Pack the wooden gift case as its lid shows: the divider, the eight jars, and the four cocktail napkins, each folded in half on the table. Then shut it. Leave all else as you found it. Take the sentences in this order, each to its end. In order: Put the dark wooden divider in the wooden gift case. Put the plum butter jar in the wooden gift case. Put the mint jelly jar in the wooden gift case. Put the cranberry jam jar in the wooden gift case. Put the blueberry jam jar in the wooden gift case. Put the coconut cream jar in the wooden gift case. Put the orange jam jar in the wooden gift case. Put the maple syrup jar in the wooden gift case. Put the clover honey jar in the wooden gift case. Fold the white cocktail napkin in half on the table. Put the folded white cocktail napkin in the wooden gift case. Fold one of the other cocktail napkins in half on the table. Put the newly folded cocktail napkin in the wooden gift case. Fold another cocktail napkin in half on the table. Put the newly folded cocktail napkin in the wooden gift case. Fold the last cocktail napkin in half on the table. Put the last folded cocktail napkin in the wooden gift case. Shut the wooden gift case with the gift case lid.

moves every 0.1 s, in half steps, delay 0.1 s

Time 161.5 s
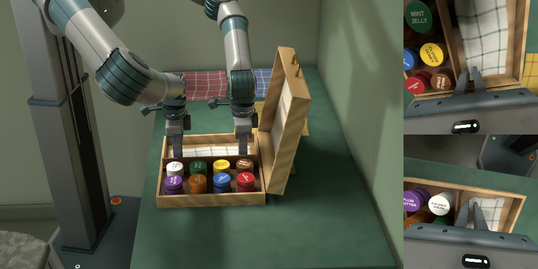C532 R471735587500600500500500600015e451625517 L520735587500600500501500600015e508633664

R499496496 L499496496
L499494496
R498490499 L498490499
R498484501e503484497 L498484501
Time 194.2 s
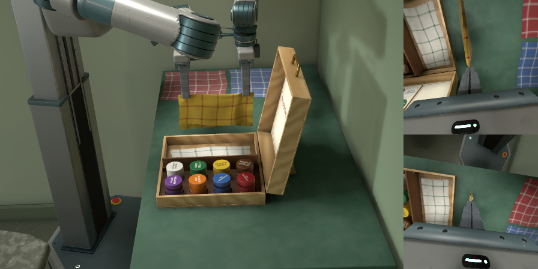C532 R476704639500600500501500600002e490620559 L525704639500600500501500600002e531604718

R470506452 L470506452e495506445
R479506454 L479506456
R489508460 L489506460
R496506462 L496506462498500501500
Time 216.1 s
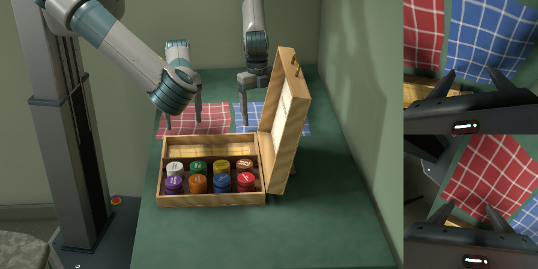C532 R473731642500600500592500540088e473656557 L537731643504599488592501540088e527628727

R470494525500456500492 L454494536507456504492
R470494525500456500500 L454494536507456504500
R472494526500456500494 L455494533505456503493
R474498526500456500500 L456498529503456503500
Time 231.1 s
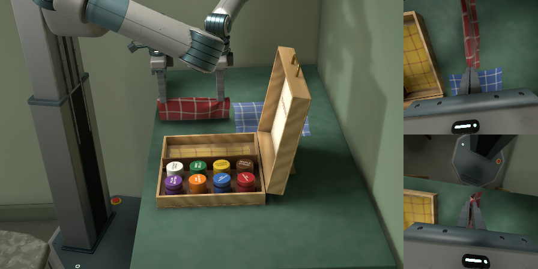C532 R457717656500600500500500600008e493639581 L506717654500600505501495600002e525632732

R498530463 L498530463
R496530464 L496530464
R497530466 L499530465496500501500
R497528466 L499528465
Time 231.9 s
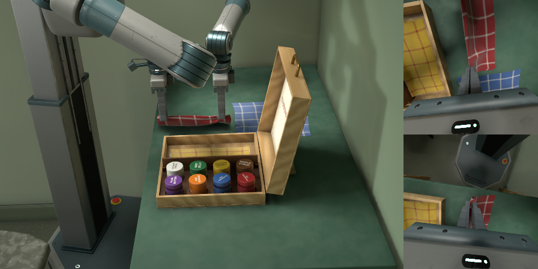C532 R457727644500600500500500600008e487642568 L505727643500600502501498600002e523640723

R498522480 L498522480
R498522480 L498522480498500499500
R498524478 L498522480e495510481
R498522480 L498522480498500499500e495510481
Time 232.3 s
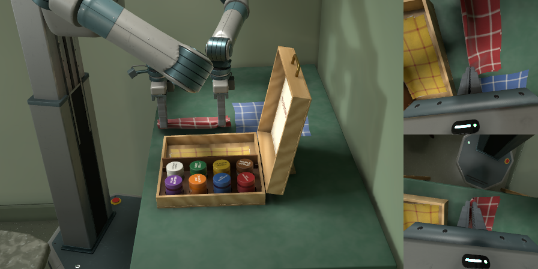C532 R457731640500600500500500600008e484644564 L505731639500600501501499600002e522643720

R497520482 L497520480
R498520484 L497520482
R498520484 L498518484
R498518486 L499518488
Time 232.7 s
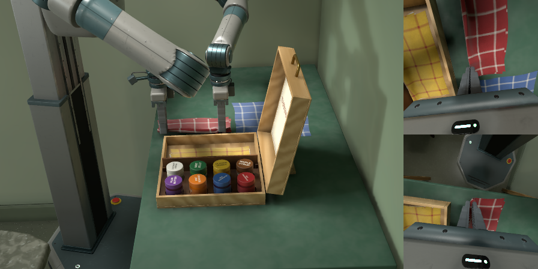C532 R457735637500600500500500600008e482645561 L505735636500600500501500600002e521644716

R499512490 L498512492
R499504496 L499504496
hold
hold
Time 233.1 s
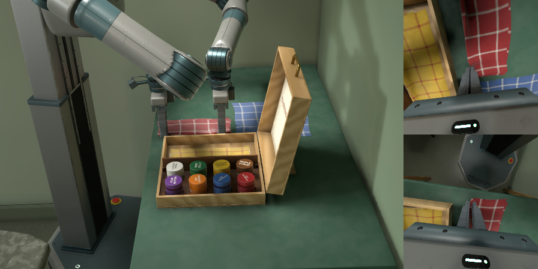C532 R457737635500600500500500600008e480646558 L505737634500600500501500600002e520646714

hold
hold
hold
R499498502
hold
hold
R499500502
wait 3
R498498499 L498500499500500500510
R499498496500500500508 L499500496500500500514
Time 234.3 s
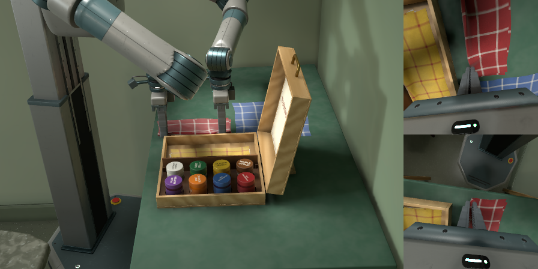C532 R457737636500600500500500600008e480646559 L505737634500600500501500600002e520646715

R498498494 L498500494
R498498492500500500508 L498498492500500500508
R498498492 L498498492
R498498492 L498498492
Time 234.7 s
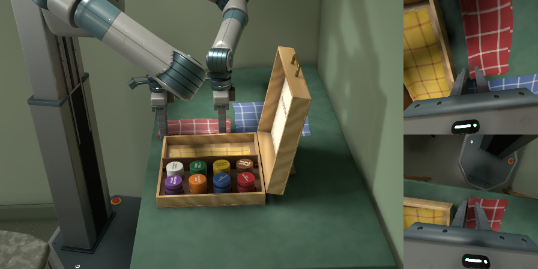C532 R457737635500600500500500600025e480645558 L505737633500600500501500600024e519646714

R498498492 L498496492
R498494492 L498494492
R499488496 L497486497
R500480500500500500503 L498478501500500500503
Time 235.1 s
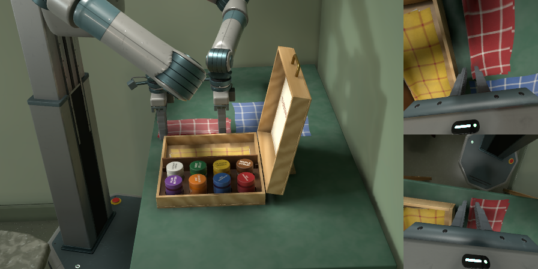C532 R456737633500600500500500600025e480645556 L505737631500600500501500600024e519646712

R499476502 L499474502
R499474504 L499474504
R497482503 L499482502
hold
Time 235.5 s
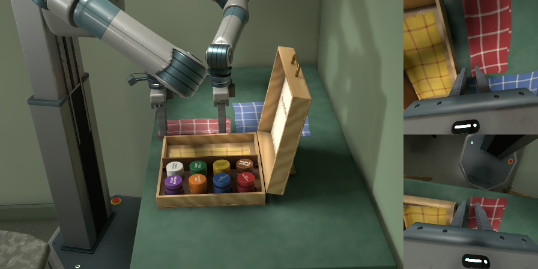C532 R457733633500600500500500600028e480643556 L505733632500600500501500600027e520644713

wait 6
L499498502
hold
hold
R499508502 L497508505
R499516504 L498516509
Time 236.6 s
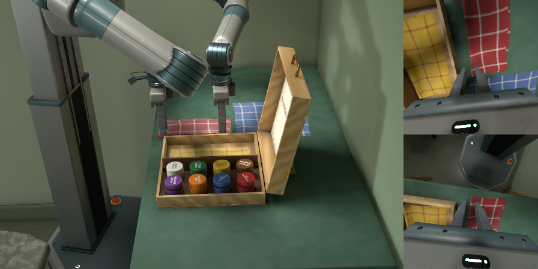C532 R456732633500600500500500600028e481642556 L505732632500600500501500600027e521644713

R499524504 L499524511e497508505
R499524504 L499524511
R499520502 L500520506
R499514502 L499514504
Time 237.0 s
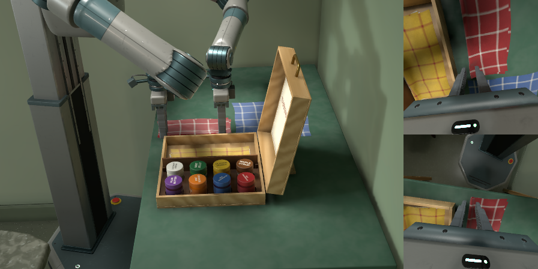C532 R457736634500600500500500600028e480644557 L505736633500600500501500600027e520645714

R498510501 L498508501
R498508501499500498496e501500504 L498506501500500500497
R498506501 L498504501
R499502502500500500495 L499502502500500500497
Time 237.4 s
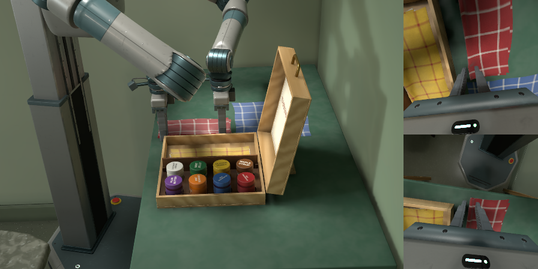C532 R457738634500600500500500600026e479646557 L505738634500600500501500600024e519646714

R497502505 L497500505
R499502504498500501497
R497502505 L498500507
L500500506500500500495
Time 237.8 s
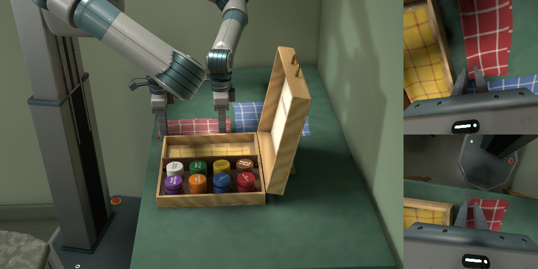C532 R457738635500600500500500600017e480645558 L505738634500600500501500600021e519647714

R497502505
R497502505500500500495 L499500504500500500496
R498502507 L497500505
R499502504500500500496 L497500505500500500497
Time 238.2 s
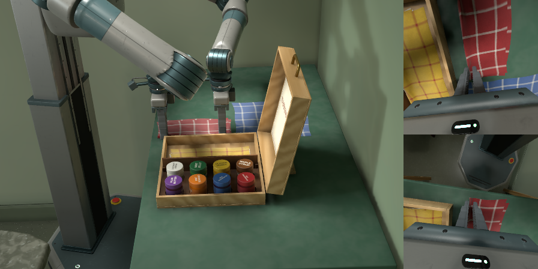C532 R457738635500600500500500600012e480646559 L505738634500600500501500600012e519646714

R498502507 L498500507
R498502507500500500497 L498502509500500500497
R498502509
R500502508 L500502506
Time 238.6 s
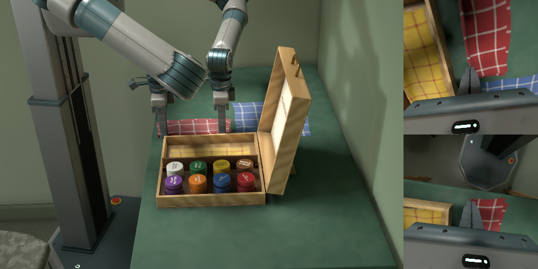C532 R456738635500600500500500600002e480646559 L505738635500600500501500600002e519647715

L500502508
R500502506
R500502506
L500502506
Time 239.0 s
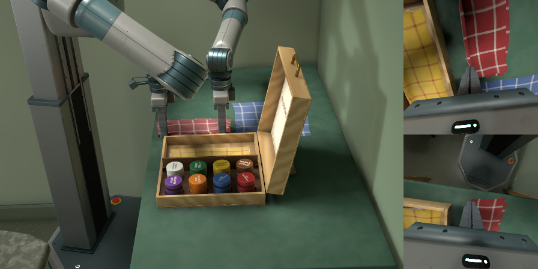C532 R456738636500600499500501600002e481646560 L505738636500600500501500600002e520647716

hold
hold
hold
R499494504 L499494504
R499486504 L499486504
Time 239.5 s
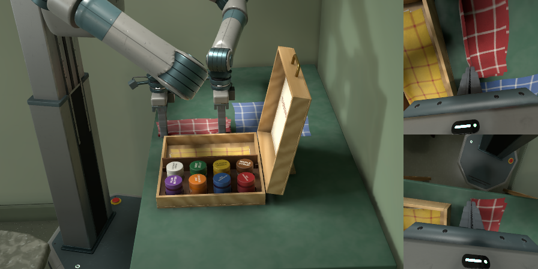C532 R457738636500600499500501600002e481646560 L505738636500600500501500600002e520647716

R499480502 L501478502
R498474501 L499474502
R497468503 L499466502
R497460505 L497460505
